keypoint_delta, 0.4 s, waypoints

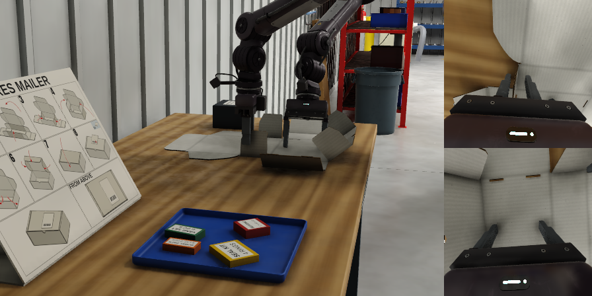R 226 382 1639, -10 92 -37, -97 0 25, 90. L 69 350 1563, 0 100 0, 24 0 97, 30. Base. Camera 400, 0 23 97, 100 0 0

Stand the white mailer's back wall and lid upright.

R501509499500501502500501502 L499501500493499472507499530 B500500500
